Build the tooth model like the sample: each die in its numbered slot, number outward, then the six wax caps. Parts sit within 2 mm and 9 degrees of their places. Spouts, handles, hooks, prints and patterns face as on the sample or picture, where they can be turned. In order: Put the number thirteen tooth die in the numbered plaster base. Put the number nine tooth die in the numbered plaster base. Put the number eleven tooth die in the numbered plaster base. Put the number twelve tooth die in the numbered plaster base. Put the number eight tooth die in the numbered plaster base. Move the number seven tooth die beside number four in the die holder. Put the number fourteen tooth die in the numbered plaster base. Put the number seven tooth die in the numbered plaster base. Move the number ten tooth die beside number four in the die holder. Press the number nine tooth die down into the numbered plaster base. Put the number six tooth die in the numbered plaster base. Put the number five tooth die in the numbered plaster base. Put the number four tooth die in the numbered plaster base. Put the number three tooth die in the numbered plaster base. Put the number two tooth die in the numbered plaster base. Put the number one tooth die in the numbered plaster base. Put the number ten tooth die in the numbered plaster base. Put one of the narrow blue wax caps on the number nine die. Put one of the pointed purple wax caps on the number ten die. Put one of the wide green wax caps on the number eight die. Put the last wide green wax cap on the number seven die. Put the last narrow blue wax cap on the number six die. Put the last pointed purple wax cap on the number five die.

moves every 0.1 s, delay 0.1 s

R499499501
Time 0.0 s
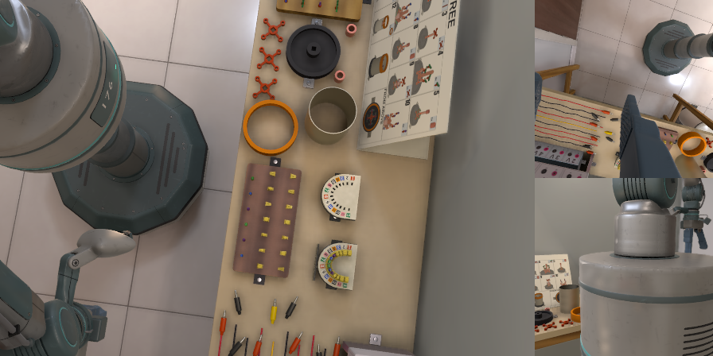C582 R437751231500600501512499599090e416612287

R501499504499502501500
R504498510497506502500
R510498518495508503500
R514499525495508503500
R518499530495509502500
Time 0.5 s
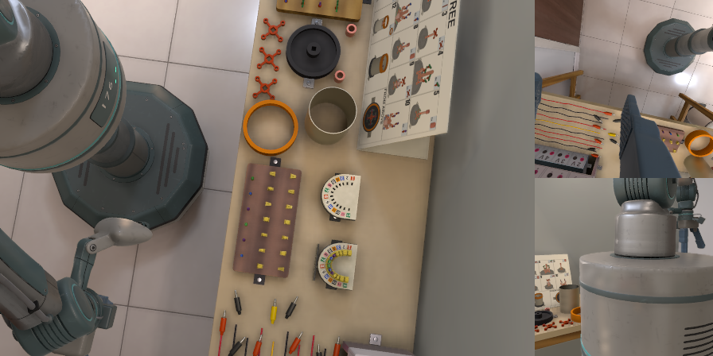C582 R440751236496600496521505598090e418611291

R520499533494510501500
R520499533494510501500
R519499532494511500500
R521500534494509498500
R524500540495506497500
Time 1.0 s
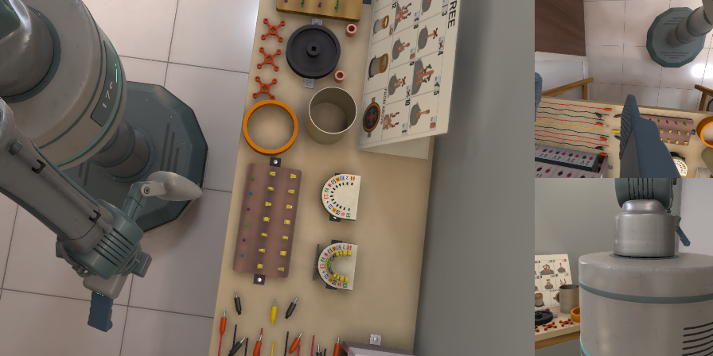C582 R451751253492599485538517591090e424607302

R526500544497502497500
R527499545498498498500
R527500545498496498500
R527500544499495497500
R526500545499494497500
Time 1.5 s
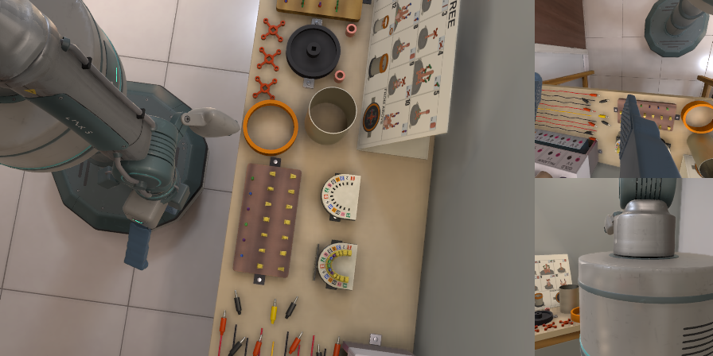C582 R465751276495597478538522590090e430605315

R527500544499493497500
R527500545499493496500
R527500544500493496500
R527500544500494496500
R527500544500495495500
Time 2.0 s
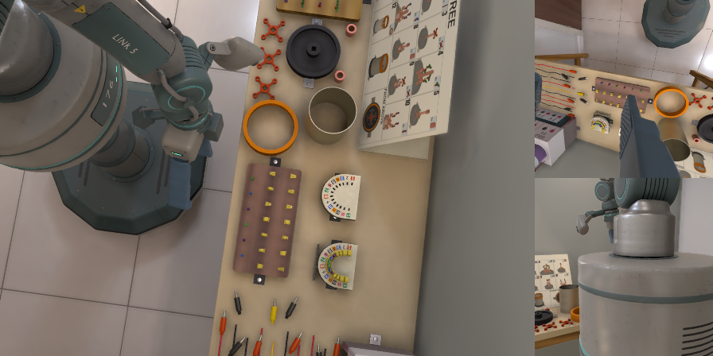C582 R479751299504597475528523593090e434604326

R528500544500495494500
R528500544500496494500
R528501544501497494500
R528501544501498494500
R528500544501498493500
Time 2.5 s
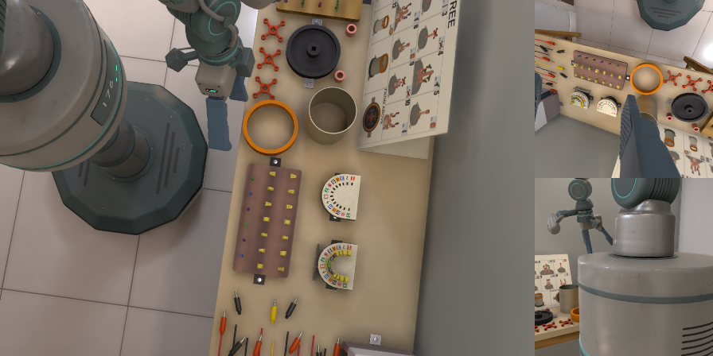C582 R493752321514596474523522595090e439605338

R528500544501498492500
R528499544502499492500
R528499543503500493500
R528499543503501492500
R528500543503501491500
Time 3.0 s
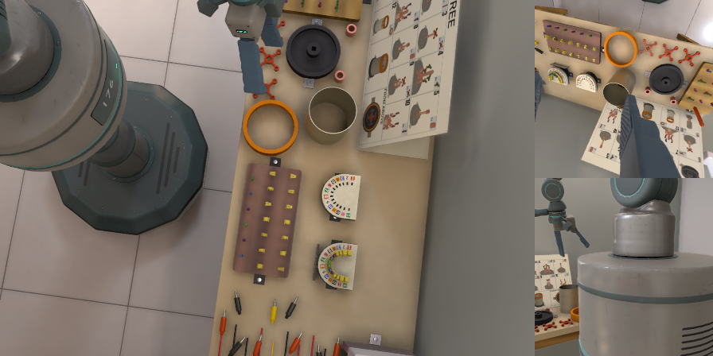C582 R510752347528593477524517596090e445609349

R528499543504502491500
R527499542505503491500
R524498537505505492500
R521498530504506492500
R516498522504507492500
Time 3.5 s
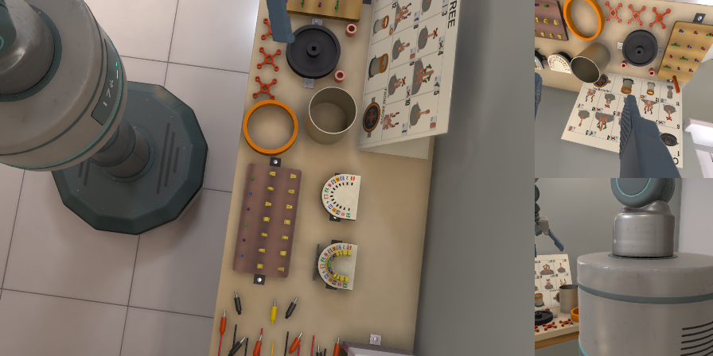C582 R524752370540589480533506594090e450614361

R510499515505507493500
R505498508504506495500
R501498502
hold
hold
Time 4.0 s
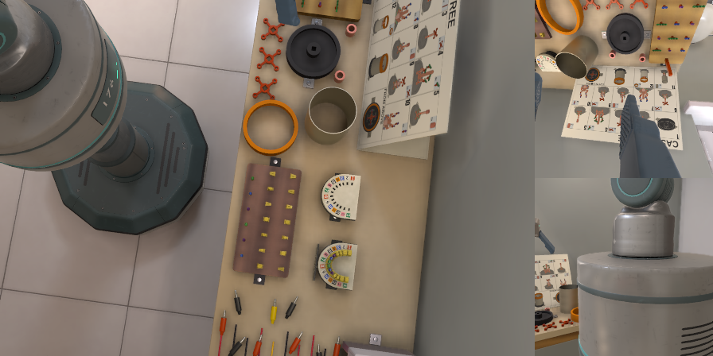C582 R528752376546587481542498591090e452616365

hold
hold
R498498498
R497498498
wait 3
B500498500
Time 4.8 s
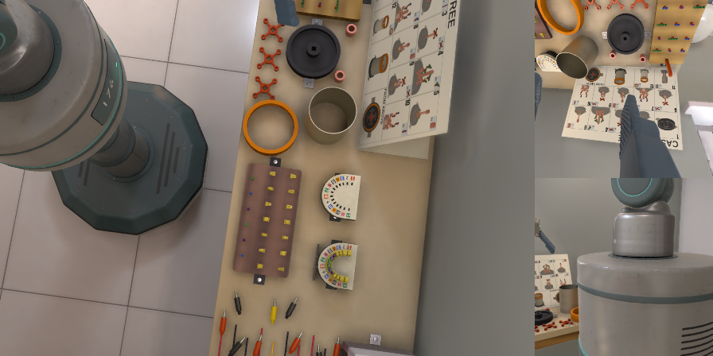C582 R528752376546587481542498591090e451616365

B499492500
B497483500
R498498496 B495474500
B494465500
B493456500
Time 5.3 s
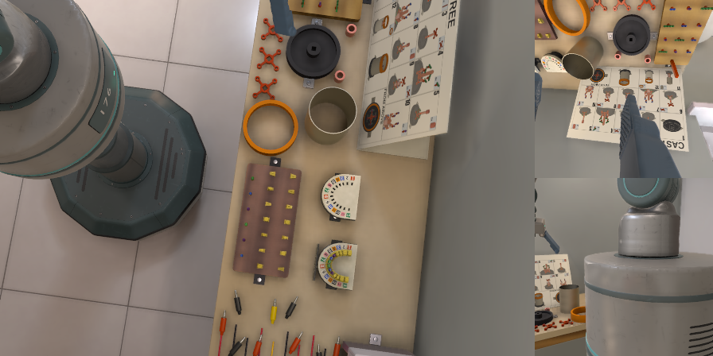C582 R526752369546587480542498591090e449616358

B492449500
B490443500
B489438500
B489434500
B489432500
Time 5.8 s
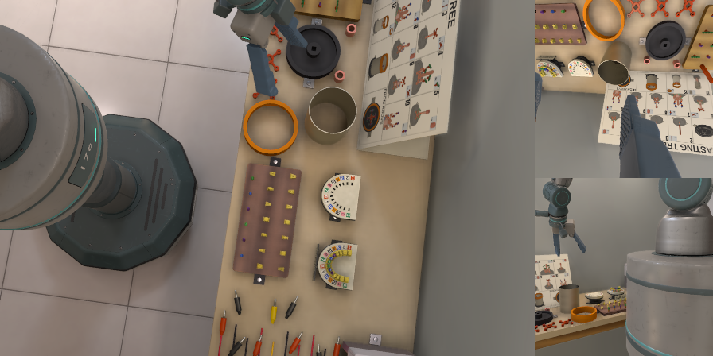C582 R518752342546587481542498591090e441616331

B489432499
B489432499
B489434500
B489437500
B490442500
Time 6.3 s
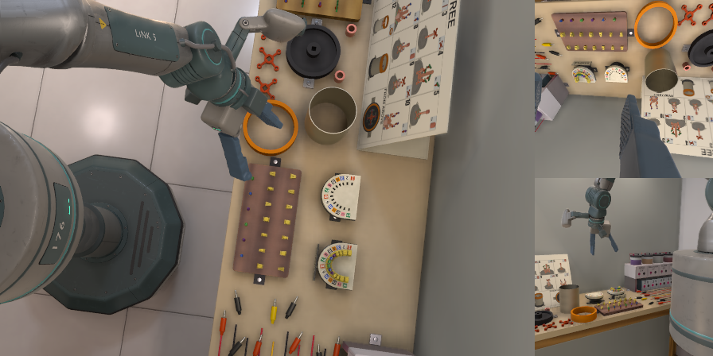C582 R507752306546587481542498591090e431616295

B491448500
B493455500
B494463500
B495471500
B497481500
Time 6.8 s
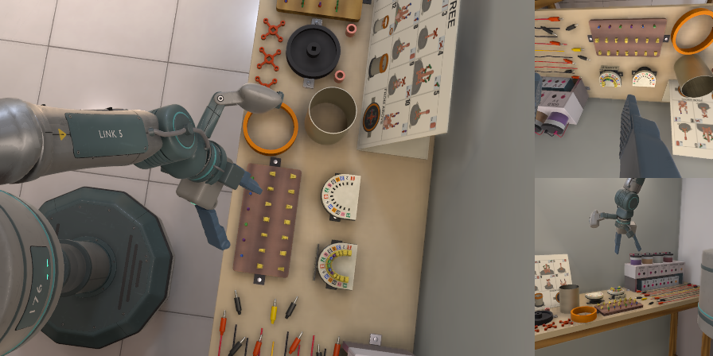C582 R499752280546587481542498591090e423616269

B498490500
hold
hold
hold
hold
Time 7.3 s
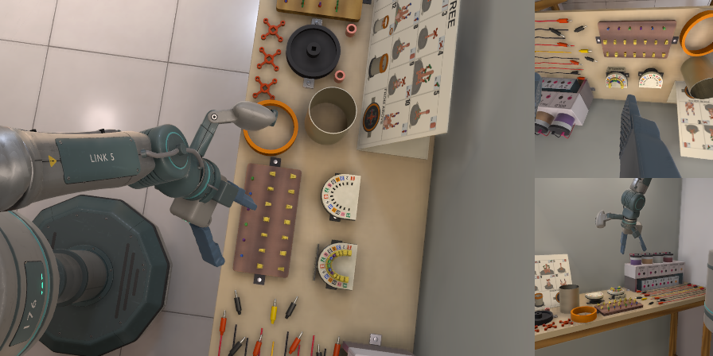C582 R498752275546587481542498591090e421616264

hold
R499506498
R501516499
R503526499
R503533498
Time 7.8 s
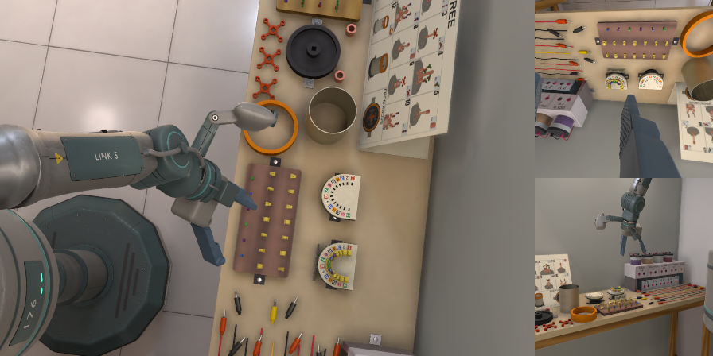C582 R498755275546587481542498591090e424618265

R504541497500501500500
R504546498
R505548498
R505547498
R503542498
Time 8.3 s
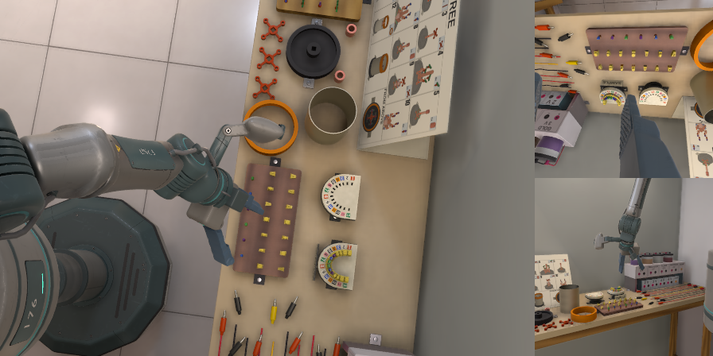C582 R501776274545587480543499590090e439634272

R502534498
R502524498500500499500
R501517499
R500508499
hold
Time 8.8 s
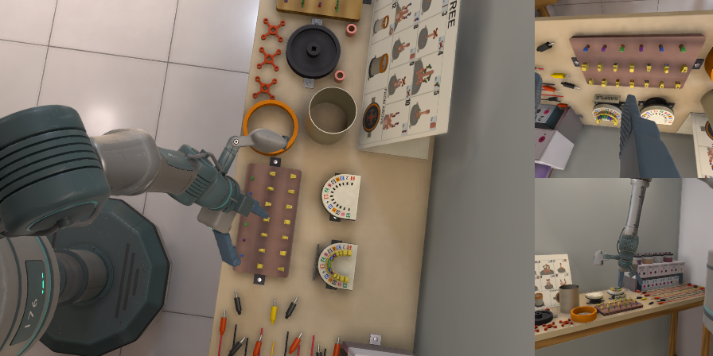C582 R503796274546586480543498590090e448649275

hold
hold
hold
hold
Re498502499
R499498499e496502498
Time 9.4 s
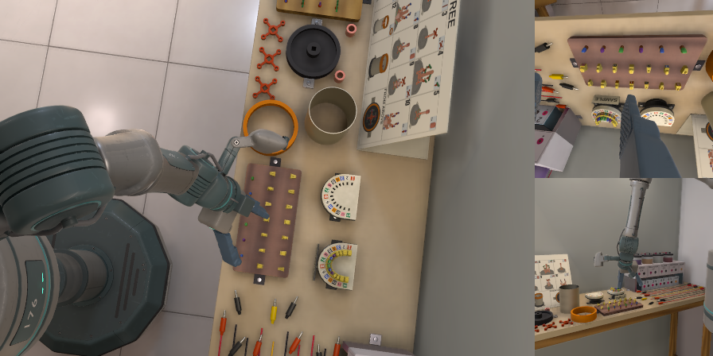C582 R503797274546586480543498590090e449649275

R498498499e494503497
Re493503496
Re492504496
Re491505496
Re491505495
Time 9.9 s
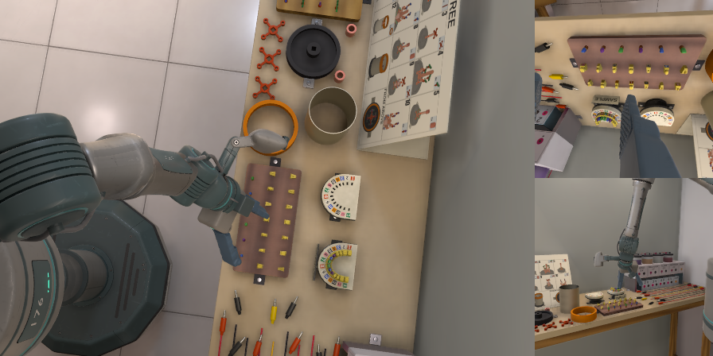C582 R503797274546586480543498590090e445650274

Re491505495
Re492505496
Re493506497
Re495505497
R499500499
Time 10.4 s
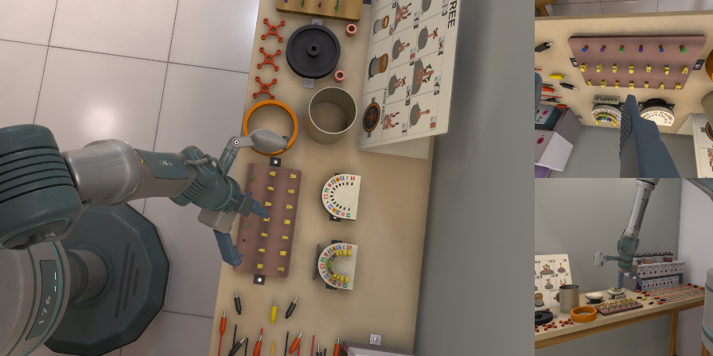C582 R503797274546586480543498590090e440652271

Re499503499
hold
R498499499
hold
hold
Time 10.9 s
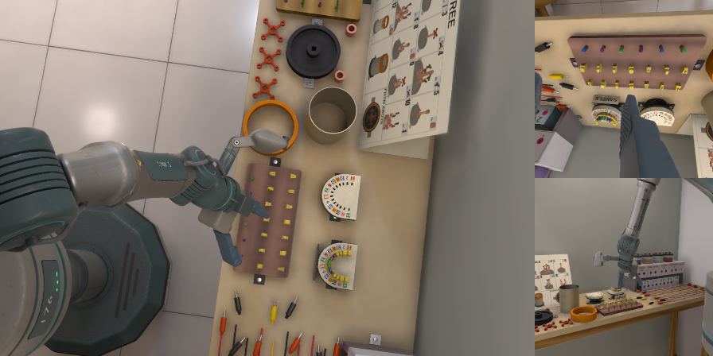C582 R503797274546587480543498590090e439653271

R499500499501501500500
R499499499502505503500
R499499500504508506500
R500499500505509507500
R501500499506509507500
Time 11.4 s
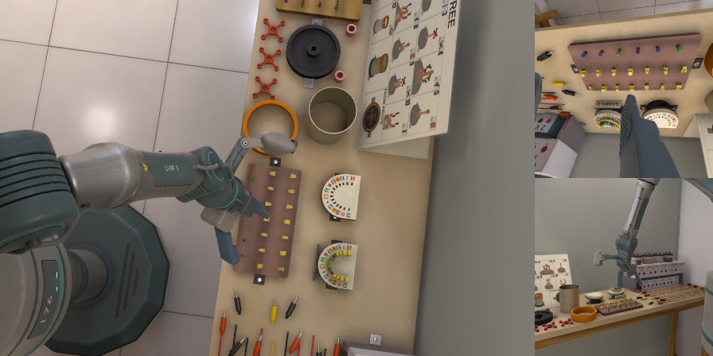C582 R503797274539590480550498586090e439653270

R502501499506509507500
R503502500505510507500
R504502500506510507500
R505503499507511508500
R506505498507512510500
